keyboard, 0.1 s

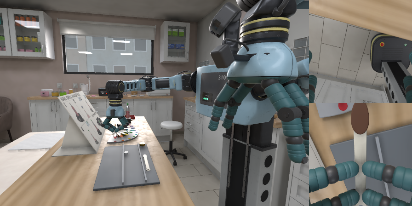R -186 252 766, -1 100 -1, 100 1 -6, 2, tips 19 -9 109, 19 9 109, -19 9 109, -19 -9 109. L 157 80 249, 0 100 0, -42 0 91, 112, tips 19 66 131, 19 -66 131, -19 -66 131, -19 66 131. Base. Camera 336, 0 13 99, 100 -1 0

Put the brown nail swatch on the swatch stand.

R> a1 w27 e2 x2
